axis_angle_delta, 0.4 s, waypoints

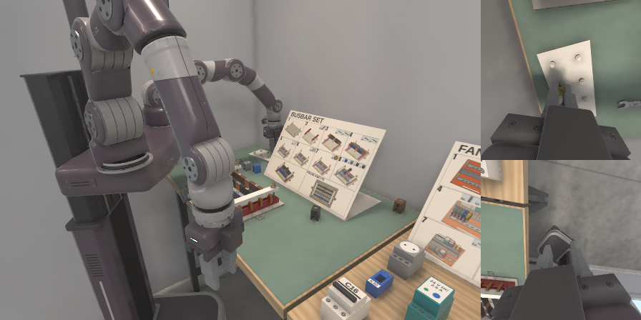R 294 -421 989, 0 0 -100, -64 -77 0, 36. L 522 432 903, 0 1 -100, -97 -25 -1, 12. Base. Camera 341 -788 1361, 1 93 -38, 100 -3 -6

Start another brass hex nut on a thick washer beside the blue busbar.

right position: 0.0 -0.1 0.0; rotation: 0.94 -0.35 0.03 0.1
left position: -5.8 -9.2 4.1; rotation: -0.01 0.00 1.00 24.9; gripper: 0.0
base: 0.0 0.0 0.0
